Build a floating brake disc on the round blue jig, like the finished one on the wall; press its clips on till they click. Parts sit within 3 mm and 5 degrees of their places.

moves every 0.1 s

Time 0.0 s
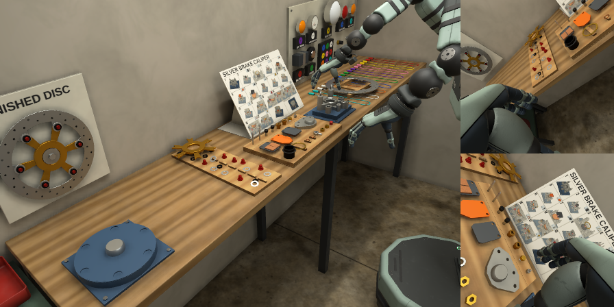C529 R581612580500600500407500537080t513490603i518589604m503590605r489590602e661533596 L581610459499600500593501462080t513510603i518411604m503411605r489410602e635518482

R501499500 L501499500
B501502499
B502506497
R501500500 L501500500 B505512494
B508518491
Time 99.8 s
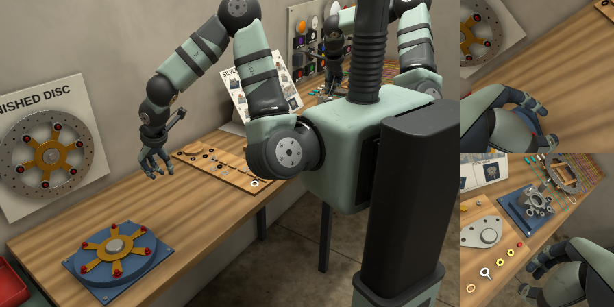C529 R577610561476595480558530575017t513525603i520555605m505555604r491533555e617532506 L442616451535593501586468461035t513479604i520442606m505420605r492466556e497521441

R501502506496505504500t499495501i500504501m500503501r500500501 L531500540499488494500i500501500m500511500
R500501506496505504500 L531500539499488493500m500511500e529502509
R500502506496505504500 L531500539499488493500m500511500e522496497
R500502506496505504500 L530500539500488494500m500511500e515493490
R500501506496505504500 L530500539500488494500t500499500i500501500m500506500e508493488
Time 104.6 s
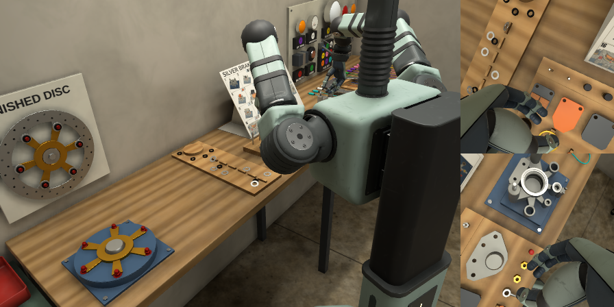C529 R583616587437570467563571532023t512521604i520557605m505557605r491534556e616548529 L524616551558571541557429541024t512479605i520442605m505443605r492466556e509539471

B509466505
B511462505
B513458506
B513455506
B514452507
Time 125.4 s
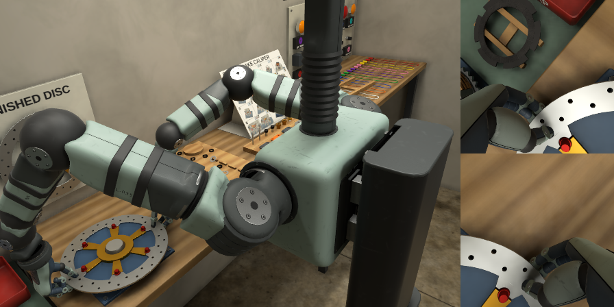C529 R430652436449571451553571547004t512532603i520550606m505548606r491536546e495565467 L387651394547569554542428555005t512469604i522450605m505452606r492464547e426548364

R502499500t500499500i499500500 Lm500499500
Rt500499500i500500499m500500499 Lt501500500i500500499
Rt500496500i500502499m500502499 Lt501502500i500498500m500497500
Rt500491501i500506499m499508499r500499502 Lt501508500i500493500m500493499r500501502
Rt500489501i500507499m499510499r500499504 Lt501511500i499491500m500492499r500501504
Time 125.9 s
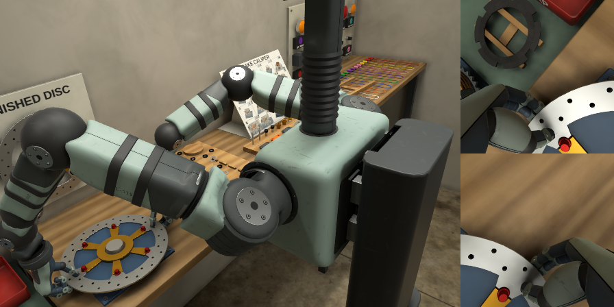C529 R430652436450572451554570547012t512528603i520553605m505552605r491536547e495565466 L387651394547570554543428555012t512472604i522447605m506448605r492465547e426547365

Rt500492502i500504500m500507500r500499504 Lt501510500i498494500m500495500r500500505
Rt500497501m500502500r500499505 Lt500505500i498499500r500501505
Rr500499505 Lt499500500r500501504
Rt501501500 L501498499r500501503
R505499503m500499500 L499498496r500500502
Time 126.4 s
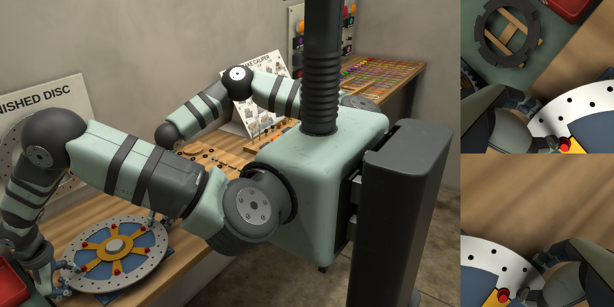C529 R430652436450572451554570547024t512521604i520558605m505558605r491534554e495564466 L388651394547570554543429556025t512480604i520442605m506443605r492466554e426547365

R508499505r500500501 L496499493
R508498506 L495498492r500500501
R507496506 L495495492
R506486504 L497486495
R504474502 L500478499500502501500
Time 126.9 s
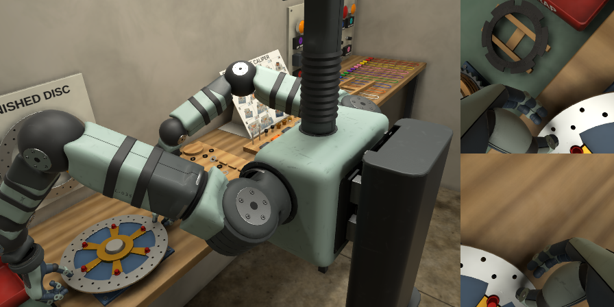C529 R433649439450572451554570547023t513521604i520558605m505557605r491534555e498562469 L384649390547570554543429556024t512479604i520443605m506443605r492466555e427547363

R504461502501499500500 L502478501500508505500
R506454505502498499500 L503481501500513508500
R513455514505495497500 L503484503500515509500
R521461523508491496500 L504485504499515509500
R527471531510490496500 L505486506499515508500
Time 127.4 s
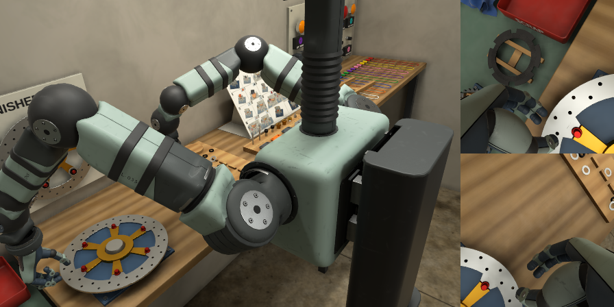C529 R439627445457577453552564557023t513521604i520558605m505557605r491534555e505546468 L385639391548577543563436544024t512479604i520443605m506443605r492466555e433538365

R532481537510490496500 L507488508499515508500
R534486539510490496500 L508490510499515509500
R534488539510490496500 L510492511500515509500
R534488539510490496500 L511495511500515509500
R534488539510490496500 L510497511499515509500
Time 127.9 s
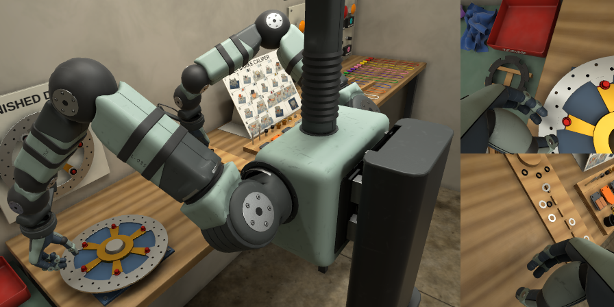C529 R458619466471588462543547577023t513521604i520558605m505557605r491534555e519534472 L389635396545585528583449523024t512479604i520443605m506443605r492466555e440531370

R534488539510489496500 L510497512499515508500
R534489539510490495500e522489506 L511498513500515508500
R534489538511490496500e522490506 L511498512500515509500
R534489538511490496500e524490506 L511498512500515509500
R534488538510490496500 L511499512499515509500
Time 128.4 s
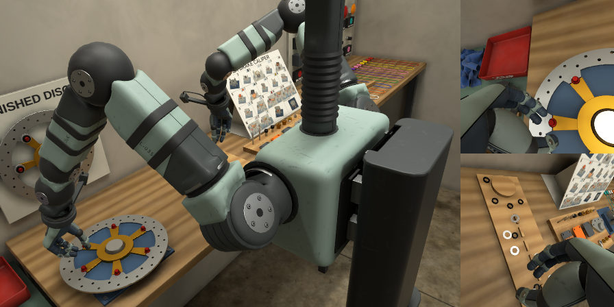C529 R477613488486596476529527592023t513521604i520558605m505557605r491534555e533526475 L395634402536592516593464497024t512479604i520443605m506443605r492466555e445528375

R534489538510490496500 L511499511499515509500
R534489539510490496500 L511498512500515508500e509497512
R533489538510490496500 L511498512500515508500e508498511
R531490534510491496500 L511499511499515509500
R528491530509492497500 L511499511499515509500
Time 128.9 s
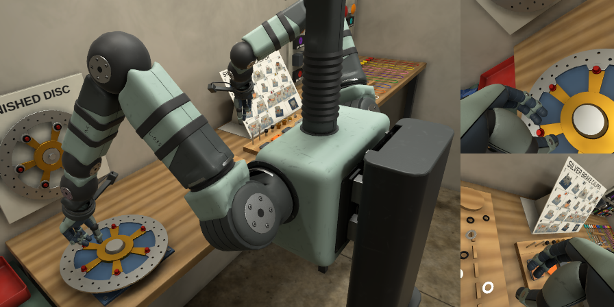C529 R496608509497600493512508599023t513521604i520558605m505557605r491534555e549523478 L400634409523597506593480470024t512479604i520443605m506443605r492466555e451526381

R521493523507493498500 L510499510500515508500
R514495516505495498500 L510499510500515508500
R507497507 L510499511500515509500
L511499511500515509500
R501499499 L510499510500515508500
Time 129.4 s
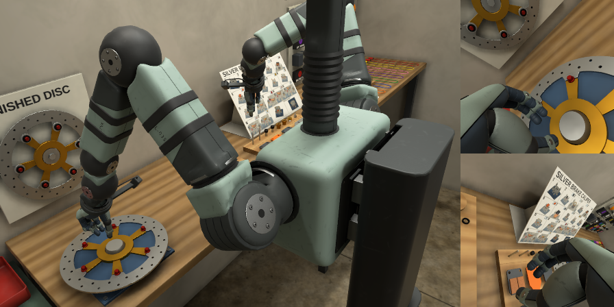C529 R503605517500600500505500600023t513521604i520558605m505557605r491534555e556523479 L405634415507600501583495444024t512479604i520443605m506443605r492466555e454525383

L509499509499513507500
L506499505499508505500
L503499501
hold
hold
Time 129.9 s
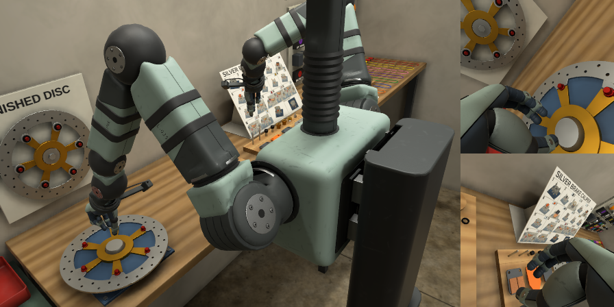C529 R503605517500600500505500600023t513521604i520558605m505557605r491534555e556523479 L407634417500600500575500434024t512479604i520443605m506443605r492466555e455525384

B500499499
B501492493
L501500500 B504480483
L503499503500500500500 B506467471
B508456461
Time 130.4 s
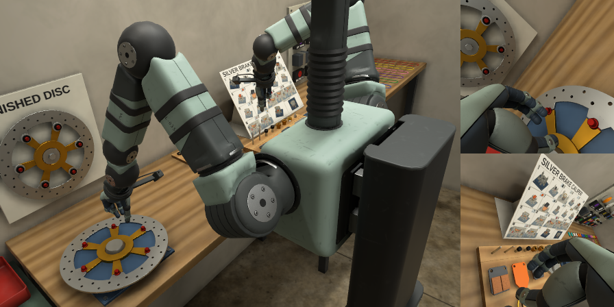C529 R516605527500600501512499599023t513521604i520558605m505557605r491534555e565523485 L415634434501600500571500429024t512479604i520443605m506443605r492466555e459525396

B509448454
B509446452
B508448453
B507453458
B506463467
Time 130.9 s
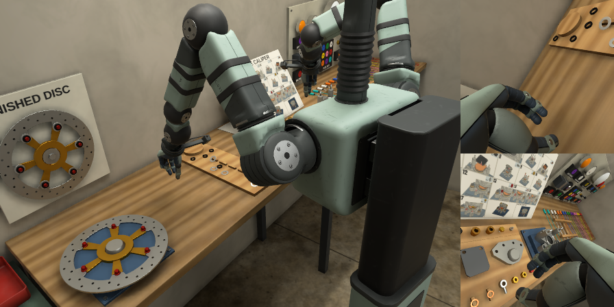C529 R559606553500600500529500596023t513521604i520558605m505557605r491534555e598522502 L442633479500600500557500418024t512479604i520443605m506443605r492466555e479525433

L498500496 B504475478
B502489489
hold
R496498496
hold
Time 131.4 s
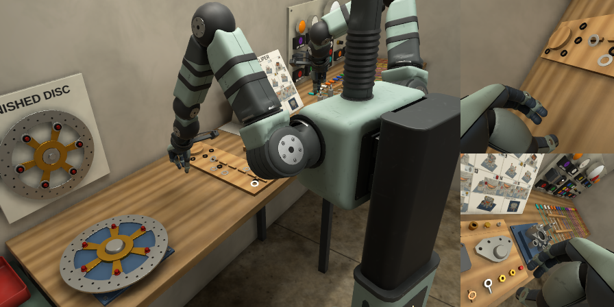C529 R564605555500600500531500595023t513521604i520558605m505557605r491534555e606522505 L446634485501600500555500417024t512479604i520443605m506443605r492466555e483525441

hold
hold
hold
hold
hold
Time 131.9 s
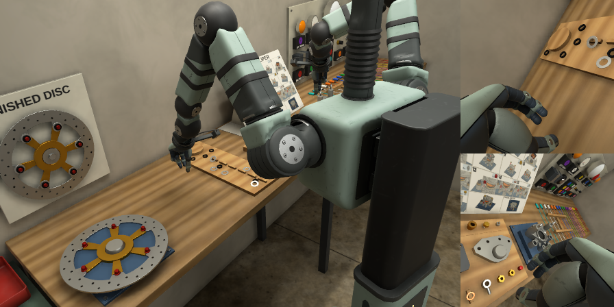C529 R565605556500600500531500595023t513521604i520558605m505557605r491534555e606523505 L447634486500600500555500416024t512479604i520443605m506443605r492466555e484525441

hold
Lt500501501i500497501m500502499
Lt500510502i498488503m499512491
Lt500521501i496477501m499518477
Lt500527499i494474498m499518467
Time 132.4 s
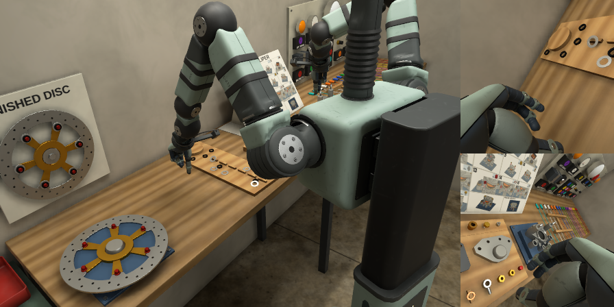C529 R565605556500600500531500595023t513521604i520558605m505557605r491534555e606523505 L447634485500600500555500416038t512492606i517426607m504458590r492466555e484525441

Lt501523497i495480496m501508469
Lm501502483
Lm501501493
Li499499500m500501495
Lm500500496
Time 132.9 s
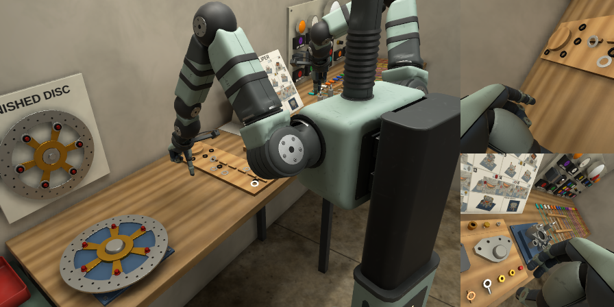C529 R565605556500600500531500595023t513521604i520558605m505557605r491534555e606523505 L447634485500600500555500416061t513511603i513410604m505464564r492466555e484525441

hold
Lt500496501i500501500
L505501503500502500500t500491501i500503501
L511503508500505500500t500489497i500506501
L518505513500509500500t500487491i500507497
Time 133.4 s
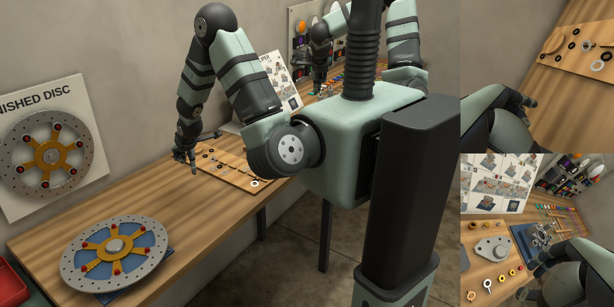C529 R565605556500600500531500595023t513521604i520558605m505557605r491534555e606523505 L450635488500600500550500414047t513501603i513418606m505463562r492466555e484525442

L524507518500512500500t500489487i500509492
L528509522500514500500t500490489i500508489
L531510525500515500500t500492494i500507488
L532510525501515500500t499496498i500508493
L532510525501516500500t500496499i500504496
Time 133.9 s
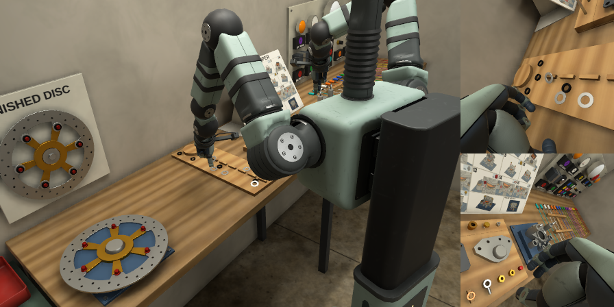C529 R565605556500600500531500595023t513521604i520558605m505557605r491534555e606523505 L466640501500600500525500403027t513488591i513432592m505463562r492466555e487529450

L528514522500515500500i500503499
L523518518500513499500i500503500
L516518512501510499500t500497500i500504499
L509516506501506500500t500502500i500501499
L504510501t501500500i500503499
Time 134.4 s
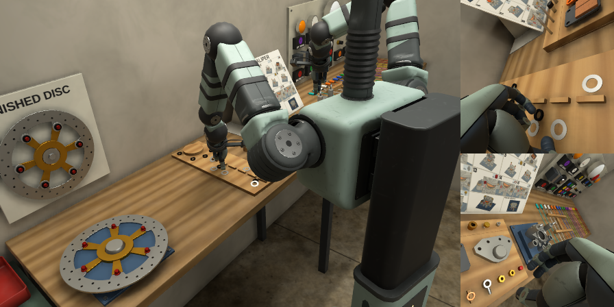C529 R565605556500600500531500595023t513521604i520558605m505557605r491534555e606523505 L476649508500600500506500400023t513486590i513436591m505463562r492466555e487537458

Lt500493499i501509498m500500498r500500498
L500500499500500500500t500499500i500500501m500501500r499500500
Lt500501500i500497501m500500501r500500501
Li499495501m500500501r500500501
L500503499
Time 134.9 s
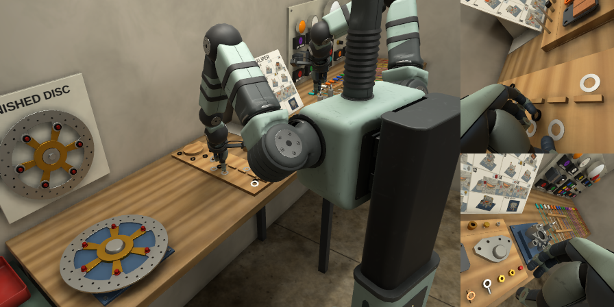C529 R565605556500600500531500595023t513521604i520558605m505557605r491534555e606523505 L476650509500600500506500400022t514485590i513436592m505463562r492466556e487538459

L499508499
L499511499
L500513499
L500512499
L500509499
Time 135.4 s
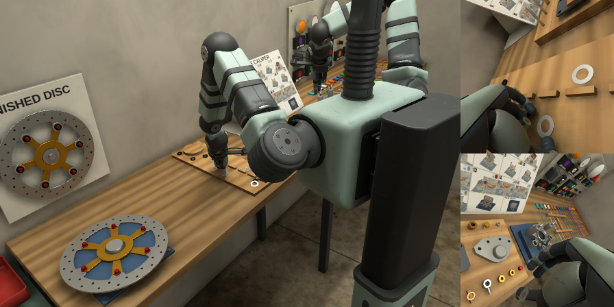C529 R565605556500600500531500595023t513521604i520558605m505557605r491534555e606523505 L476656509500600500506500400023t514485590i513436591m505463562r492466556e485543462

L501506498
hold
L501501498
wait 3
L501503498
Li500499501
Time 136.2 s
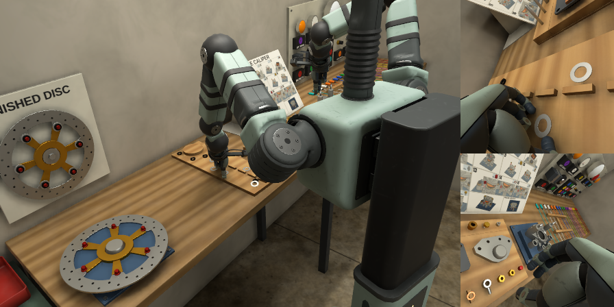C529 R565605556500600500531500595023t513521604i520558605m505557605r491534555e606523505 L476657509500600501506501400023t514485590i514436590m505463562r492466556e484544462

L501503498
Li500499502
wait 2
Lt500496500i500503501
Li500504501
hold
Lt500497500i500504501
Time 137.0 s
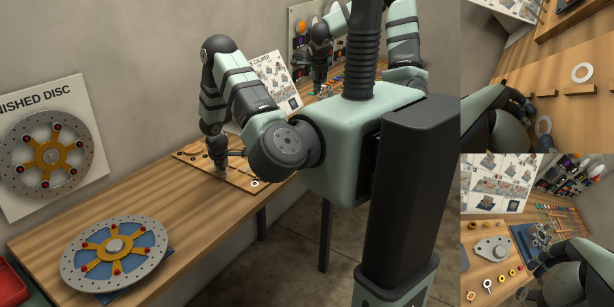C529 R565605556500600500531500595023t513521604i520558605m505557605r491534555e606523505 L476657509500600501506501400019t514482590i514438591m505463562r492466556e484544462

Lt500497500i500504501
hold
Lt501498501i501504501
Lt501498500
Lt501498500i501505500
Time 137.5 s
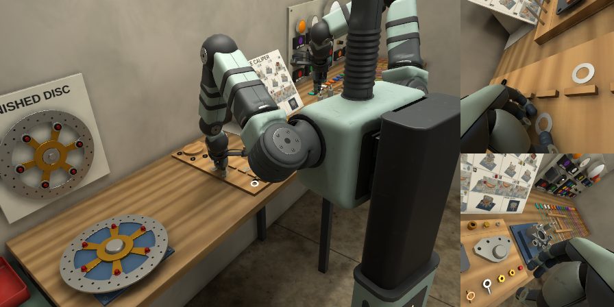C529 R565605556500600500531500595023t513521604i520558605m505557605r491534555e606523505 L476657510500600501506501400015t514479591i514439591m505463562r492466556e484544462

Lt500497500
hold
L501503496t500498500i500504501
Lt500498500i500504501
Li500502501
Lt500500499i500501500
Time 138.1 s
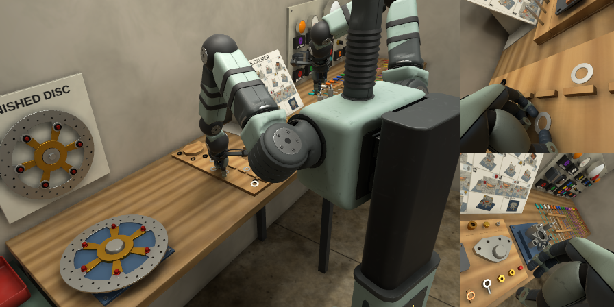C529 R565605556500600500531500595023t513521604i520558605m505557605r491534555e606523505 L476657509500600501506501400011t514477591i514443591m505463562r492466556e484544462

Lt500498498i500503499m500500497r500500497
L500500496
L500496496t501497499i501504499
L500488497m500500497r500500498
L500480498r500500498
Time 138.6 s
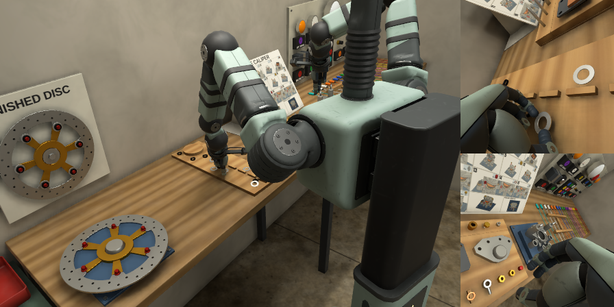C529 R565605556500600500531500595023t513521604i520558605m505557605r491534555e606523505 L476654508500600500506500400011t514477590i515443591m505463558r492466552e485542461

L495476491500496500500t500498500i500502500m500500497r500500498
L487476479500490500500r500499498
L478483467500485500500r500499499
L472492459500483500500i500503499
L470498457500483500500m500500501
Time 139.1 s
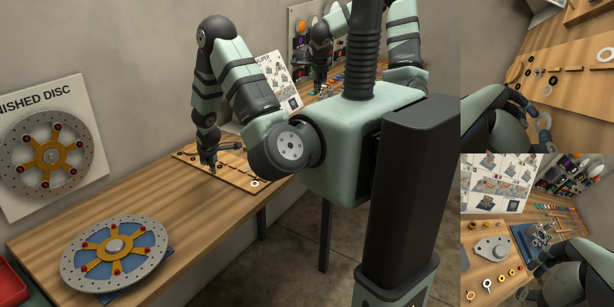C529 R565605556500600500531500595023t513521604i520558605m505557605r491534555e606523505 L465645493500600500529500404011t514477591i514443591m505463556r492465550e484532451

L469500456500483500500
L470500456500482500500
L471499456500482500500e485498483
L470499456500483501500
L470499456499483501500
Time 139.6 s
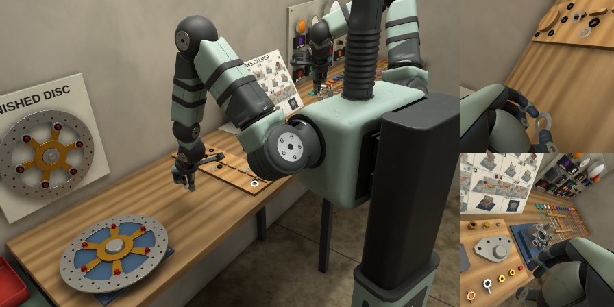C529 R565605556500600500531500595023t513521604i520558605m505557605r491534555e606523505 L447646470500600500559500419011t514477591i514444591m505463557r492465550e473530441

L471500455499483500500
L470499456500482500500
L470499456500482500500
L471500456500483501500
L472500459500484501500
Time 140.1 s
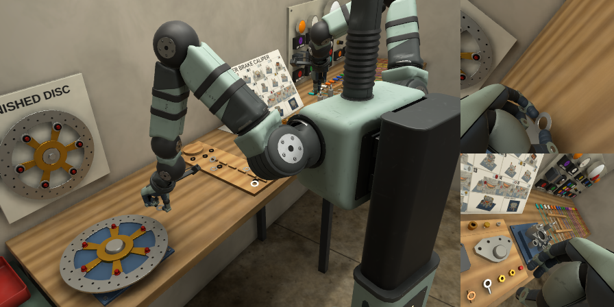C529 R565605556500600500531500595023t513521604i520558605m505557605r491534555e606523505 L430646446500600500583500444011t514477591i514444591m505463557r492465550e465530427

L474500462500485500500
L480502469499487500500
L486504479499491501500
L493504488
L498502495500499500500
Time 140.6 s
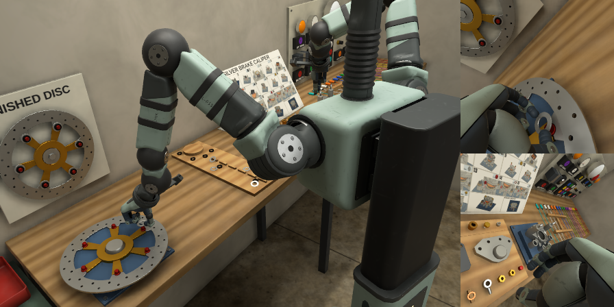C529 R565605556500600500531500595023t513521604i520558605m505557605r491534555e606523505 L420648434500600500591500458011t514477591i514444591m505463557r492465550e460533422

hold
L502499500
hold
hold
hold
L502499501
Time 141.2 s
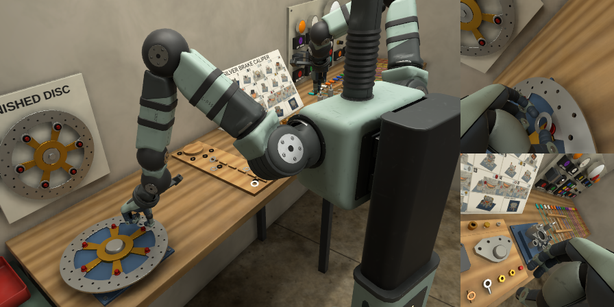C529 R565605556500600500531500595023t513521604i520558605m505557605r491534555e606523505 L421648434500600500591500458011t514477591i514444591m505463557r492465550e460533421

hold
L502499500
hold
hold
L500501497
L500503494
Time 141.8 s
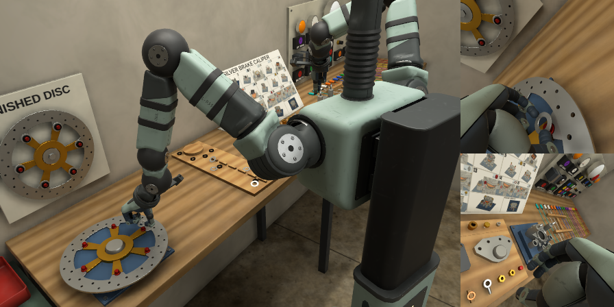C529 R565605556500600500531500595023t513521604i520558605m505557605r491534555e606523505 L421648434500600500591500458011t514477591i514444591m505463557r492465550e460533421

L501505495
L501506498
L501506500
L501506500
hold
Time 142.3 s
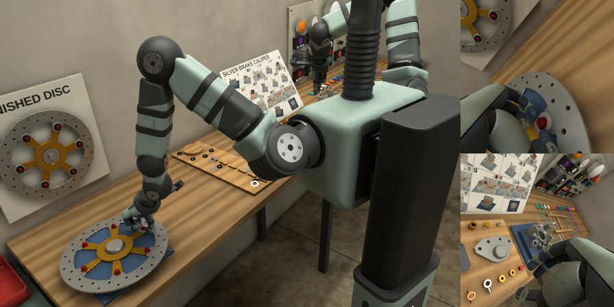C529 R565605556500600500531500595023t513521604i520558605m505557605r491534555e606523505 L421651433500600500591500458011t514477591i514444591m505463557r492465550e457536421

hold
L501499499
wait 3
Lt500499500i500501500
Lt500499500i500501500
Lt500501500i500499500
hold
Lt500502500i500498500
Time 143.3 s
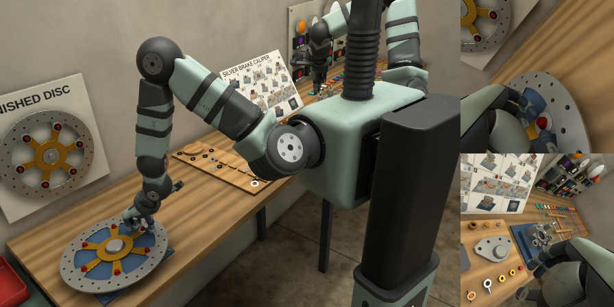C529 R565605556500600500531500595023t513521604i520558605m505557605r491534555e606523505 L421652433500600500591500458012t514478591i514443591m505463557r492465550e457536421

Lt499505500i499495500m500500502r500501502
Lt499507501i499493500m500500504r500501504
Lt499506500m500500504r500501504
Lm500500503r500500503
Lr500500502
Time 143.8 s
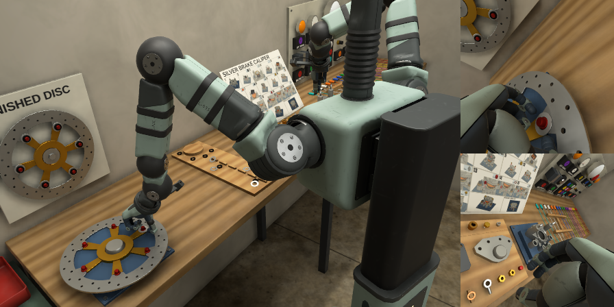C529 R565605556500600500531500595023t513521604i520558605m505557605r491534555e606523505 L421652433500600500591500458022t513485591i513436592m505463561r492466554e457536421

L502494501m500500501
L503486504
L508484513500503500500
L516489528500507500500
L521495539500509500500
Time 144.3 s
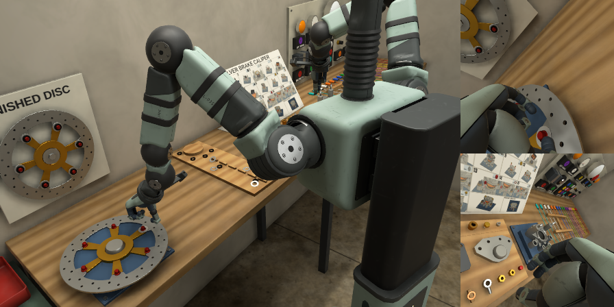C529 R565605556500600500531500595023t513521604i520558605m505557605r491534555e606523505 L424646440500600500589500454023t513485591i513436592m505463562r492466555e463531425

L524498544500509500500
L524499546500510500500
L525500546500510500500
L525500546500510500500
L525499546500510500500
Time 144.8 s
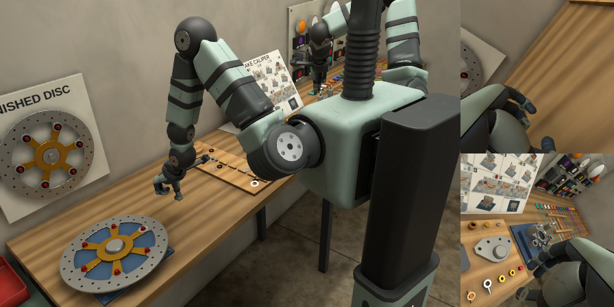C529 R565605556500600500531500595023t513521604i520558605m505557605r491534555e606523505 L438646465500600499578500438023t513485591i513436592m505463562r492466555e475531443

L524499546501510500500
L524500546501510500500
L524500546500510500500
L524499546500510500500
L524499546501510500500
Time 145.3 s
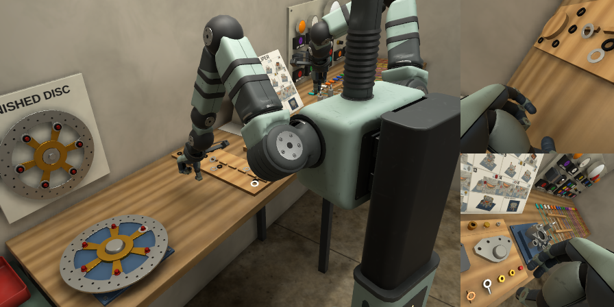C529 R565605556500600500531500595023t513521604i520558605m505557605r491534555e606522505 L453646491500600500565500424023t513485591i513436592m505463562r492466555e489533455

L524500546500510500500e512508513
L523501544500510500500e504509510
L520502541501509500500e497511508
L516506532501507500500e492513508
L511510521500505500500
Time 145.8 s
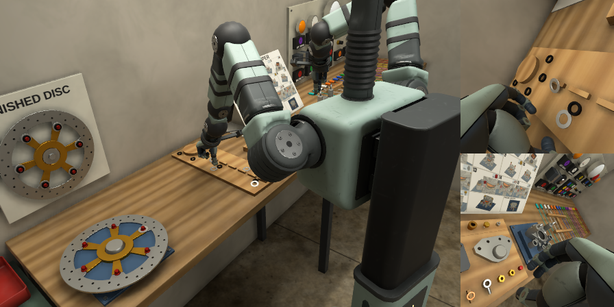C529 R565605556500600500531500595023t513521604i520558605m505557605r491534555e606523505 L465647513500600500552500415023t513485591i513436592m505463562r492466555e491538461

L506510510500503500500
hold
hold
L500499498
hold
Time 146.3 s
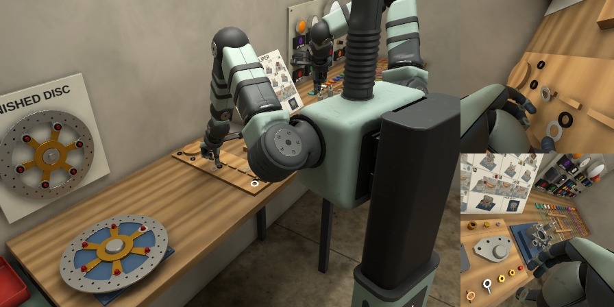C529 R565605556500600500531500595023t513521604i520558605m505557605r491534555e606523505 L467650517500600500549500413023t513485591i513436592m505463562r492466555e491541463

L500500499
hold
L499500498
L499500498
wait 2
L499505498
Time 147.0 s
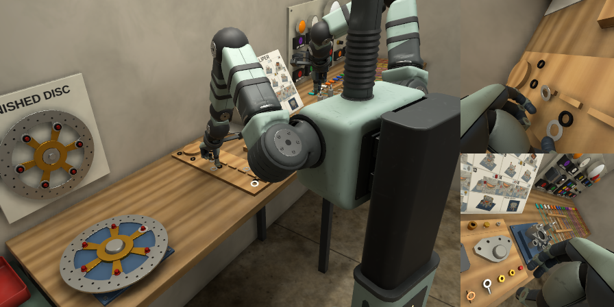C529 R565605556500600500531500595023t513521604i520558605m505557605r491534555e606523505 L467650517500600500549500413023t513485591i513436592m505463562r492466555e491541463

L498510498
L498512499
L499512499
L500511499
L500509498
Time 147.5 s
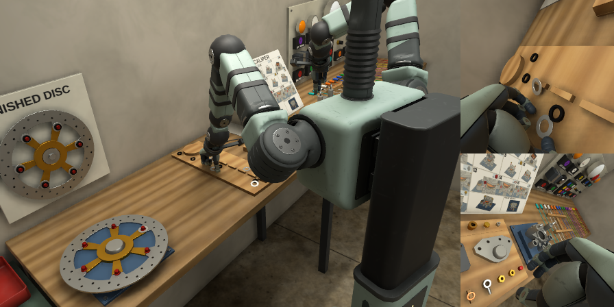C529 R565605556500600500531500595023t513521604i520558605m505557605r491534555e606523505 L466657517500600500549500413023t513485591i513436591m505463562r492466555e489546466

hold
hold
hold
Lt500499500i500501501
Lt501496500i501504501
hold
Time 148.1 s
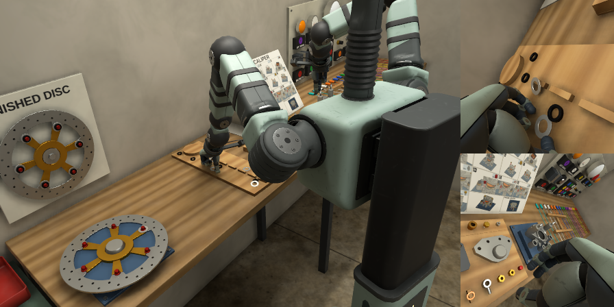C529 R565605556500600500531500595023t513521604i520558605m505557605r491534555e606523505 L466657517499600501549501413021t513484590i514437591m505463562r492466555e489547466

Li500504501
Lt500498500i500504501
L502503497t500497500i500504501
Li500504501
Lt500497500i500505501
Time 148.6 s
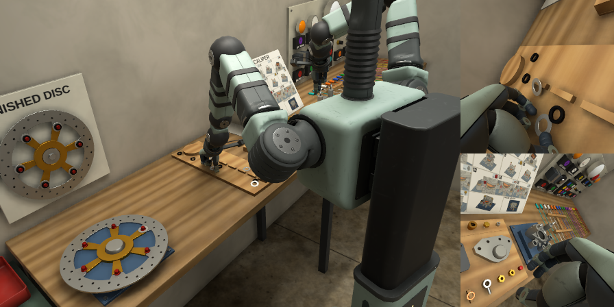C529 R565605556500600500531500595023t513521604i520558605m505557605r491534555e606523505 L465657517499600501549501413016t514480590i514439591m505463562r492466555e488547466

hold
Lt501498500
Lt501498500i501505500
hold
Lt500498500
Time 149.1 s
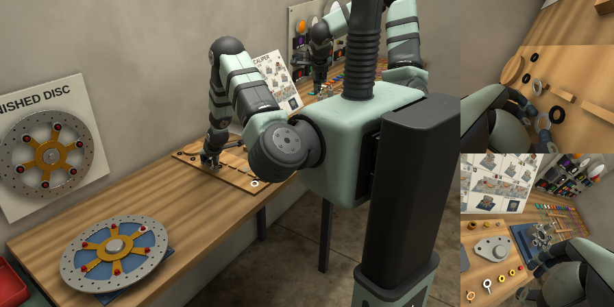C529 R565605556500600500531500595023t513521604i520558605m505557605r491534555e606523505 L465657517499600501549501413012t515477590i514441591m505463562r492466555e489547466

Lt500498500i500505500
hold
Li500502501
Lt500500499i500502500
Lt500499499i501504499m500500497r500500498
hold
L502500496t500498499r500500497
